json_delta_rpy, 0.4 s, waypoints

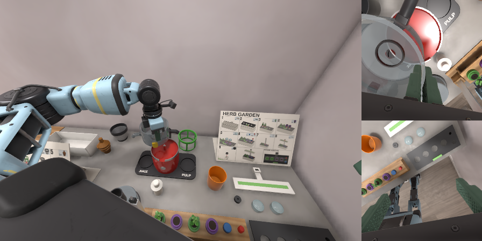R 348 -257 1245, 0 0 -100, 0 -100 0, 110. L 430 273 1045, 0 -1 -100, -70 -71 1, 5. Base. Head 23 38. Camera 131 34 1424, 72 31 -61, 40 -92 0

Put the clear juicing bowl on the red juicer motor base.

{"right": {"position": {"x": -0.3, "y": -0.1, "z": 0.6}, "rotation": {"roll": 0.0, "pitch": -0.1, "yaw": 0.0}}, "left": {"position": {"x": -6.1, "y": -45.4, "z": -22.5}, "rotation": {"roll": -0.4, "pitch": -0.1, "yaw": -12.4}, "grip": 0.00}, "base": {"forward": -0.3, "left": 0.3, "turn_left": 0.0}}
